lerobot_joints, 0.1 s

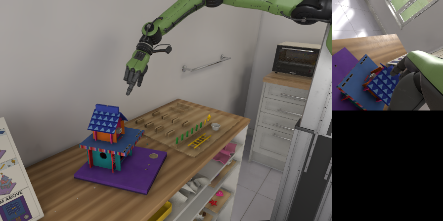R joints -48 106 65 29 78, 468 -627 1156, 13 -23 -96, 91 41 2, 72, tips 15 -12 123, 15 105 124, 6 44 74, -10 40 66. Torso joints 920. Base. Camera 1087 -3 1439, -73 -56 -39, -61 79 3
{"j1.pos": -48.3, "j2.pos": 105.9, "j3.pos": 65.0, "j4.pos": 28.6, "j5.pos": 78.1, "grip.pos": 75, "thumb_x.pos": 14.7, "thumb_y.pos": -12.3, "thumb_z.pos": 122.9, "index_x.pos": 15.1, "index_y.pos": 105.3, "index_z.pos": 123.5, "middle_x.pos": 6.2, "middle_y.pos": 43.8, "middle_z.pos": 74.2, "ring_x.pos": -10.3, "ring_y.pos": 40.4, "ring_z.pos": 65.8, "t1.pos": 919.9, "forward.pos": 0.0, "left.pos": 0.0, "turn_left.pos": 0.0}

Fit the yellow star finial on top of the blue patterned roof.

{"j1.pos": -48.3, "j2.pos": 105.9, "j3.pos": 65.0, "j4.pos": 28.6, "j5.pos": 78.2, "grip.pos": 75, "thumb_x.pos": 14.7, "thumb_y.pos": -12.6, "thumb_z.pos": 123.3, "index_x.pos": 15.4, "index_y.pos": 105.4, "index_z.pos": 123.6, "middle_x.pos": 6.3, "middle_y.pos": 43.7, "middle_z.pos": 74.8, "ring_x.pos": -10.3, "ring_y.pos": 40.9, "ring_z.pos": 65.5, "t1.pos": 919.9, "forward.pos": -57.8, "left.pos": 0.0, "turn_left.pos": 0.1}
